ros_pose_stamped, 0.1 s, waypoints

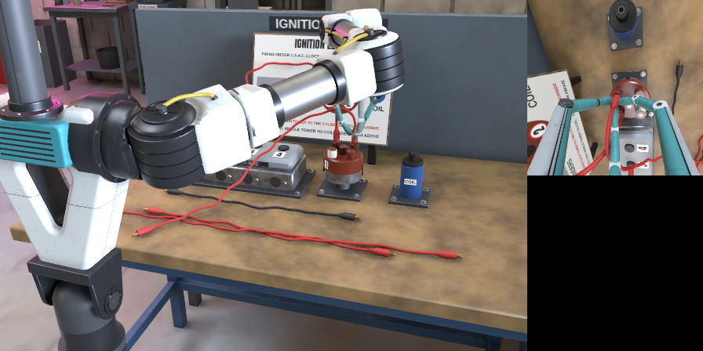R 733 -333 161, 16 7 -98, -81 58 -9, 10, tips 0 -13 198, 9 8 197, -9 5 198. Base. Camera -615 -610 699, 84 34 -43, 36 -93 -4
pose: {position: {x: 0.7329, y: -0.3331, z: 0.1605}, orientation: {x: -0.460, y: 0.883, z: -0.005, w: 0.090}}
gripper: {position: 0.0103}
thumb: {thumb_x: 0.0000, thumb_y: -0.0127, thumb_z: 0.1976}
index: {index_x: 0.0085, index_y: 0.0077, index_z: 0.1973}
middle: {middle_x: -0.0093, middle_y: 0.0049, middle_z: 0.1977}
base: {forward: 0.0000, left: 0.0000, turn_left: 0.000}

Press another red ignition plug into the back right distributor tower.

pose: {position: {x: 0.7327, y: -0.3337, z: 0.1424}, orientation: {x: -0.460, y: 0.884, z: -0.004, w: 0.088}}
gripper: {position: 0.0228}
thumb: {thumb_x: 0.0000, thumb_y: 0.0103, thumb_z: 0.1887}
index: {index_x: -0.0183, index_y: -0.0106, index_z: 0.1838}
middle: {middle_x: 0.0191, middle_y: -0.0114, middle_z: 0.1838}
base: {forward: -0.0001, left: 0.0003, turn_left: 0.000}
